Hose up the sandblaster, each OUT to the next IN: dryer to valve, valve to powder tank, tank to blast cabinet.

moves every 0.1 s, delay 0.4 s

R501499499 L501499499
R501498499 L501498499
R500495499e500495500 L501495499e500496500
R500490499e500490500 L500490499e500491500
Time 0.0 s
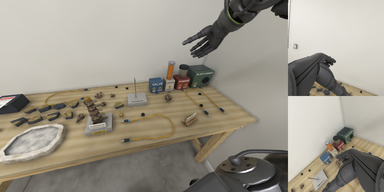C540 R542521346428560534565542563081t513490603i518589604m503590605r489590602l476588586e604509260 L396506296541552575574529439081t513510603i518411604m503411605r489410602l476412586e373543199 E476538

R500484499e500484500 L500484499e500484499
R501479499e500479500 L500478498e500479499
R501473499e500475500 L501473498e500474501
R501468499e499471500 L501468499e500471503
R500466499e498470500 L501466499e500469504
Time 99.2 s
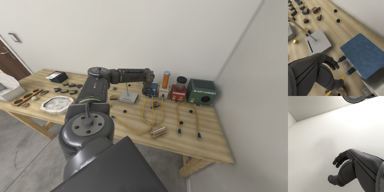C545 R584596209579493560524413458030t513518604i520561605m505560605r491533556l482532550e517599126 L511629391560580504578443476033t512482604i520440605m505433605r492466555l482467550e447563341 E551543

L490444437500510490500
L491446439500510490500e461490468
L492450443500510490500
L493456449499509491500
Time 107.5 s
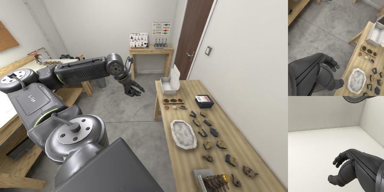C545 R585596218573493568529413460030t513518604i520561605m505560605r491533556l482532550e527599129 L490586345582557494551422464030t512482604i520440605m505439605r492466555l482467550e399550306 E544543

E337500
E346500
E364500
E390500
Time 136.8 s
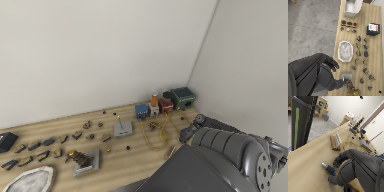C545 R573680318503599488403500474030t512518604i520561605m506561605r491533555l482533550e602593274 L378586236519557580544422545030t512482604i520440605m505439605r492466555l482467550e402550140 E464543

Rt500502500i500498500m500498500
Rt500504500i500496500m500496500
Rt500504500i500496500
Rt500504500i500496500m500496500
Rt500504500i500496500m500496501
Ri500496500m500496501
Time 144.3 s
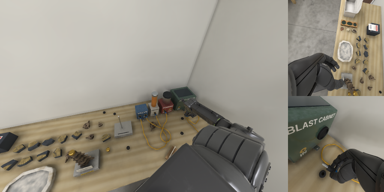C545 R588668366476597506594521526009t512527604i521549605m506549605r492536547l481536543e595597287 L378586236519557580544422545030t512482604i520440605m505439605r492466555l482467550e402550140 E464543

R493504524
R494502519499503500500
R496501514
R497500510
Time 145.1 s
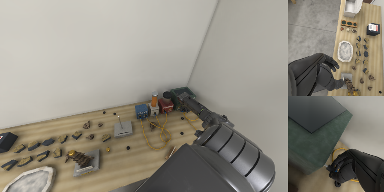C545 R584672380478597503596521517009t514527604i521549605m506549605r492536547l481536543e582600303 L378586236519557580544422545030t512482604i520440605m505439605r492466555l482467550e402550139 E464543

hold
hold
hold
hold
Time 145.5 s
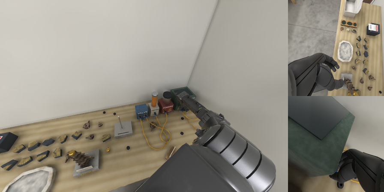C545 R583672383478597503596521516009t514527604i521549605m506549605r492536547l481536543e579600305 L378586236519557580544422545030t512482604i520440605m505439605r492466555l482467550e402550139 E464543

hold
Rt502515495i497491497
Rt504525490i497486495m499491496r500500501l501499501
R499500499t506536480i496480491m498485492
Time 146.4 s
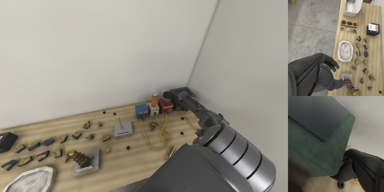C545 R583672383478597503596521517008t513528604i520549605m507548604r492536548l482535543e578600306 L378586236519557580544422545030t512482604i520440605m505439605r492466555l482467550e402550139 E464543

R497500506505500502500t506538478i496478490m499482490
R497500506506500502500
R496500507506500502500
R495499508
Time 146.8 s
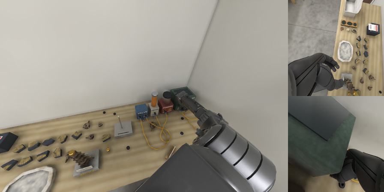C545 R582672384478597504596521517008t512528604i520549605m502548604r492536547l482535543e578600306 L378586236519557580544422545030t512482604i520440605m505439605r492466555l482467550e402550140 E464543

R495499508503499501500
R494498509t506538477i495477489m498481489
R494499510
R493500510
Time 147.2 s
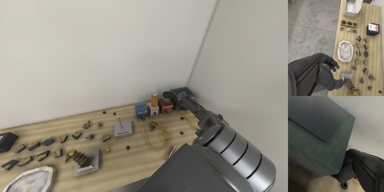C545 R581672385477597509596522517007t513529604i521550606m506548605r492536547l482535542e578601306 L378586236519557580544422545030t512482604i520440605m505439605r492466555l482467550e401550140 E464543

R492499511
R491499512
R491498513
R490499513
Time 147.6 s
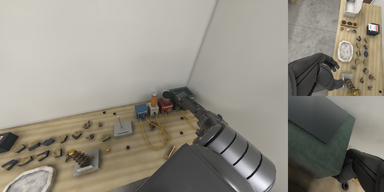C545 R581672387476597510596522518007t512529604i520550606m505549605r492536547l482535542e577601307 L378586236519557580544422545030t512482604i520440605m505439605r492466555l482467550e401550141 E464543

R490500510
hold
R492499510
R493499510
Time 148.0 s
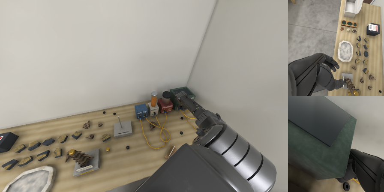C545 R580672388476597510596522518007t511530604i520550606m505550605r492536547l482535542e575601308 L378586236519557580544422545030t512482604i520440605m505439605r492466555l482467550e401550141 E464543

hold
hold
hold
hold
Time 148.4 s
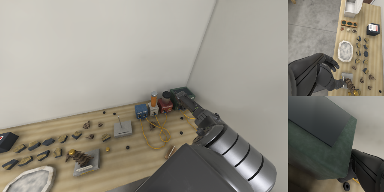C545 R580672389477597510596521518007t511531604i520551606m505550605r492536547l482535542e574601309 L378586236519557580544422545030t512482604i520440605m505439605r492466555l482467550e400550141 E464543

R495499507
R498499503
R501500500
R502500497
R502500497
R502500497
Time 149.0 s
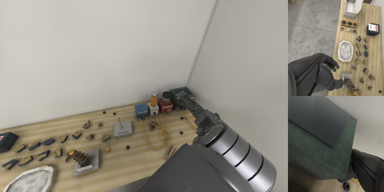C545 R580672389477597510596521518007t511531604i520551606m505550605r492536547l482535542e574601309 L378586236519557580544422545030t512482604i520440605m505439605r492466555l482467550e400550141 E464543

hold
hold
hold
hold
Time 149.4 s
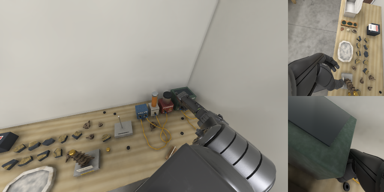C545 R582672386476596511596522518007t512530604i520551606m506550605r492536547l482535542e578601305 L378586236519557580544422545030t512482604i520440605m505439605r492466555l482467550e402550140 E464543

Rt505534480i496479490m498482490r499500501l500500501
Rt502518493i498491496m499493496r500499501l500500502
Rt500497499i500505498m500506499r500499505l501498506
Rt500489500i500510499m500511500r500498507l500499504
Rt500488500i500511499m500512500
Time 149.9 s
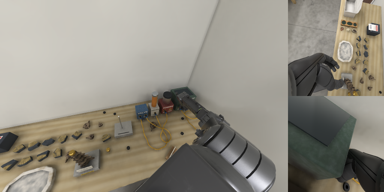C545 R582672386476596511596522519007t513530604i520550606m506549605r492536547l482535542e579601304 L378586235519557580544422545030t512482604i520440605m505439605r492466555l482467550e402550139 E464543

Rt499489501m499508501l500500501
Rt500496500i500502500m500502500r500500502l500500501
hold
R503495496t500502500m500499500l500500501
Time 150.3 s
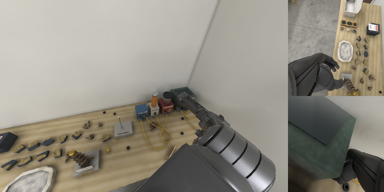C545 R582672386476596511596522519020t513524604i520556605m506556605r492534553l482533547e579601304 L378586235519557580544422545030t512482604i520440605m505439605r492466555l482467550e402550139 E464543

R509488491500498501500l500500501
R514481484500493501500
R516476480498485502500l501500501
R514475478497477502500e541471479
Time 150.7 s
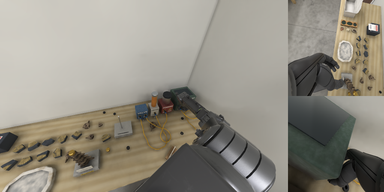C545 R582672386476596511596522519031t513517604i520560605m506561605r492533555l482533548e579601304 L378586236519557580544422545030t512482604i520440605m505439605r492466555l482467550e402550139 E464543

R509476479496471502500
R505479481496467501500
R502482483496465501500
R501485484497465500500
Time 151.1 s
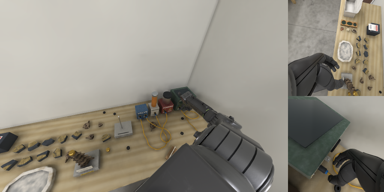C545 R586666381474596508593523527029t513519604i520560605m505560605r492533555l482533549e586598300 L378586235519557580544422545030t512482604i520440605m505439605r492466555l482467550e402550139 E464543

R501486485497465499500
R501488484497465499500
R501488484497465498500
R501490483498466498500
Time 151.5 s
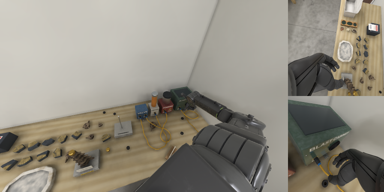C545 R588660375472596494579526556029t513519604i520560605m505560605r492533555l482533549e597588294 L378586236519557580544422545030t512482604i520440605m505439605r492466555l482467550e402550139 E464543

R502490483498466498500
R502492481497466498500
R503492481497466498500e507497486
R504493479497467497500e506501484
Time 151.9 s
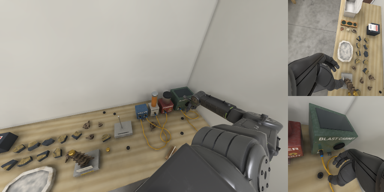C545 R588656370479596482553527581029t513519604i520560605m505560605r492533555l482533549e602582290 L378586236519557580544422545030t512482604i520440605m505439605r492466555l482467550e402550140 E464543

R505494479497467498500e504507480
R506495477496467498500e502510481
R506496477496467498500e500513481
R507497477496467499500e500512483
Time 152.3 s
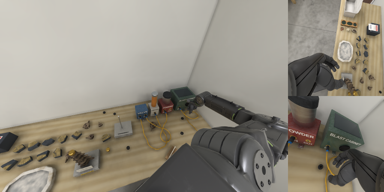C545 R589654364489596473521529593029t513519604i520560605m505560605r492533555l482533549e605580286 L378586236519557580544422545030t512482604i520440605m505439605r492466555l482467550e402550140 E464543

R508497477497467500500
R509498477497468501500
R509499477498468501500
R510500478498468502500
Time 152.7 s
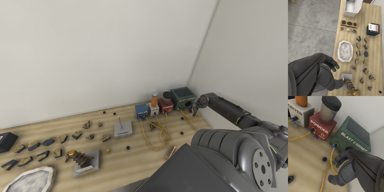C545 R591652357502595468488532594029t513519604i520560605m505560605r492533555l482533549e606583280 L378586236519557580544422545030t512482604i520440605m505439605r492466555l482467550e402550140 E464543

R510502479499468503500
R510503480499468504500
R509504481500468504500
R509505481500468505500
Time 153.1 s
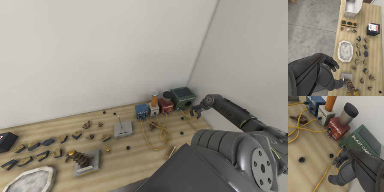C545 R594652350513594468457534583029t513519604i520560605m505560605r492533555l482533549e607584275 L378586236519557580544422545030t512482604i520440605m505439605r492466555l482467550e402550140 E464543

R508506481500468505500e501498499
R508507481500467505500e502495502
R507507481500467505500e502494504
R507507482500467506500
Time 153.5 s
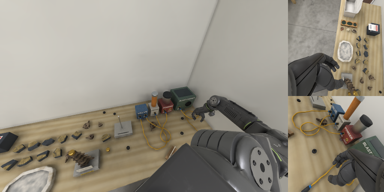C545 R598653344519594473430533563029t513519604i520560605m505560605r492533555l482533549e607584273 L378586236519557580544422545030t512482604i520440605m505439605r492466555l482467550e402550140 E464543

R507507482499466506500
R507508482499466506500e501492510
R508508482499466506500e502488513
R509508483498467507500e502483517
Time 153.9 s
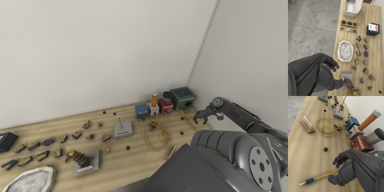C545 R600655339522596480410528535029t513519604i520560605m505560605r492533555l482533549e608583272 L378586236519557580544422545030t512482604i520440605m505439605r492466555l482467550e402550140 E464543

R510509484498468507500e500487518
R511510485498470507500e499488520
R512512487498473507500e496492520
R513514490499478506500e495494522
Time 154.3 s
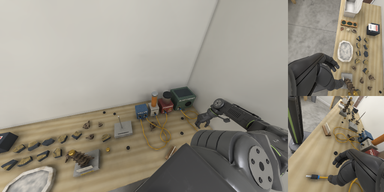C545 R602658333522597488402522500029t513519604i520560605m505560605r492533555l482533549e608582275 L378586236519557580544422545030t512482604i520440605m505439605r492466555l482467550e402550140 E464543

R513516494499484505500e492498523
R511514497499490503500e493499520
hold
R504504500500498500500
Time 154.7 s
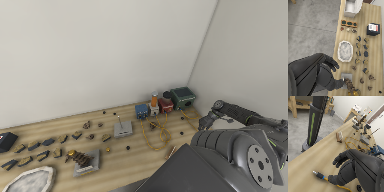C545 R606661329517598492406514468029t513519604i520560605m505560605r492533555l482533549e608578280 L378586236519557580544422545030t512482604i520440605m505439605r492466555l482467550e402550140 E464543

hold
hold
hold
R500511499500502500500e495507504
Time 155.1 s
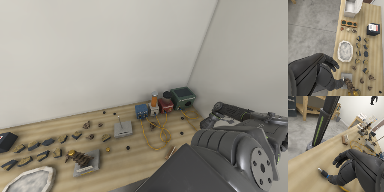C545 R609665328514599493410510458029t513519604i520560605m505560605r492533555l482533549e606577287 L378586236519557580544422545030t512482604i520440605m505439605r492466555l482467550e402549139 E464543

R500522500500504500500e490514509
R500531500500505500500e486521512
R500533501501505500500e484524512
R501529500501504500500
R500524500
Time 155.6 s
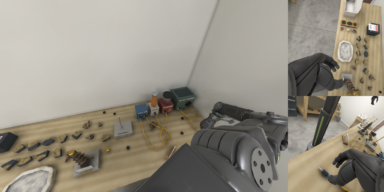C545 R609666328515599493410510458029t513519604i520560605m505560605r492533555l482533549e605577288 L378585236519557580544422545030t512482604i520440605m505439605r492466555l482467550e402550140 E464543

R500518500
R499512500
R499507500
hold
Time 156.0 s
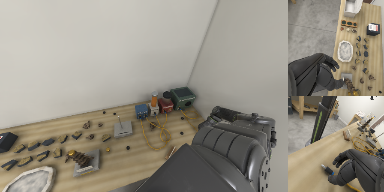C545 R609676328514599492408510463029t513519604i520560605m505560605r492533555l482533549e601585291 L378586236519557580544422545030t512482604i520440605m505439605r492466555l482467550e402550139 E464543

hold
hold
R501501500m500502502
Rm500503502
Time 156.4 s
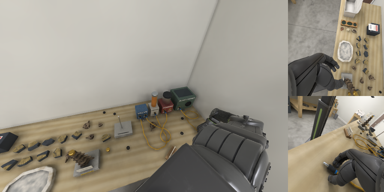C545 R609681328514599493407510464029t513519604i520560605m505559604r492533555l482533549e597590292 L378586236519557580544422545030t512482604i520440605m505439605r492466555l482467550e402550140 E464543

hold
Rt500503500i500499501m500500502
Rt500505500i500496500m500497501
Rt500505500i500496500m500496501
Rt500505500i500494500m500496500
Rt500504500m500496500
Rt500504500i500495500m500496501
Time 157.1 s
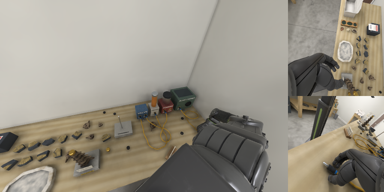C545 R609681328514599493407510464027t513520604i520560605m505558605r492533555l482533549e597590293 L378586236519557580544422545030t512482604i520440605m505439605r492466555l482467550e402550140 E464543

Rt500504500i500495500
Rt500504500i500495500m500497501
Rt500499500i500499500m500496501
Rm500496500
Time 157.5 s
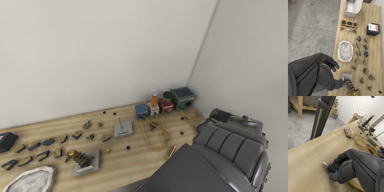C545 R609681328514599493407510464016t513525604i520554605m505553604r492533555l482533549e597590293 L378586236519557580544422545030t512482604i520440605m505439605r492466555l482467550e402550140 E464543

Rt500507498i499496499m500499500
Rt501515496i499493498m500499499r500500498l500500499
R501500500500501499500t501519494i498492497m499497498l500500498
R502493500499502498500m499496498r500500497
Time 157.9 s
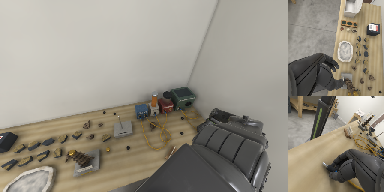C545 R609681328514599493407510464012t513526605i520551606m505550605r492533555l482533549e597590293 L378586236519557580544422545030t512482604i520440605m505439605r492466555l482467550e402550140 E464543

R500485501498502496500i498491497m499495498l501500498e511479501
R494478503494504492500t502515495r500500498l501500498
R485475505490506487500r500500498
R478475506487509482500
